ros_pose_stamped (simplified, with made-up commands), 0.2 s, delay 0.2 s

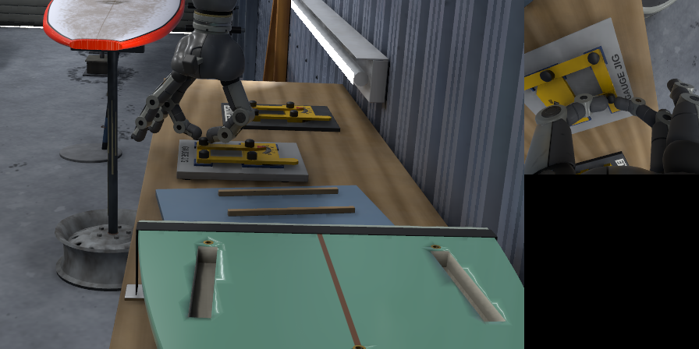R 424 487 37, -5 1 -100, -94 34 5, 9, tips 0 -18 158, 30 100 173, 0 14 160, -30 101 173. Camera 467 -882 414, 4 95 -30, 100 -3 5
pose: {position: {x: 0.4241, y: 0.4870, z: 0.0372}, orientation: {x: 0.572, y: -0.820, z: -0.019, w: 0.016}}
gripper: {position: 0.0086}
thumb: {thumb_x: 0.0000, thumb_y: -0.0178, thumb_z: 0.1579}
index: {index_x: 0.0303, index_y: 0.1004, index_z: 0.1734}
middle: {middle_x: 0.0000, middle_y: 0.0141, middle_z: 0.1600}
ring: {ring_x: -0.0303, ring_y: 0.1011, ring_z: 0.1734}

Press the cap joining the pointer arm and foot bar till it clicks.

pose: {position: {x: 0.4244, y: 0.4865, z: 0.0458}, orientation: {x: 0.572, y: -0.820, z: -0.019, w: 0.016}}
gripper: {position: 0.0016}
thumb: {thumb_x: 0.0000, thumb_y: -0.0138, thumb_z: 0.1578}
index: {index_x: 0.0303, index_y: 0.1244, index_z: 0.1564}
middle: {middle_x: 0.0000, middle_y: 0.0112, middle_z: 0.1600}
ring: {ring_x: -0.0303, ring_y: 0.1251, ring_z: 0.1564}
